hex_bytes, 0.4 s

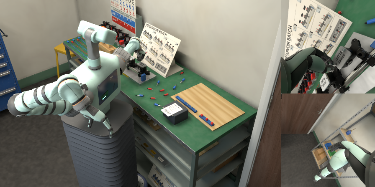R -184 779 812, 0 100 0, 88 0 -47, 81, tips 13 -10 103, 18 89 104, 3 90 105. L -62 1151 1932, -33 93 18, -75 -15 -64, 2, tips 12 -33 105, 20 -48 105, 5 -47 105. Base. Camera 1284, -3 60 80, 100 4 0

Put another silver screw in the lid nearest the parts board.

8008008008008008000008008008008008008008008008008137E7819800800800FFF800800800800800800800800800800800800
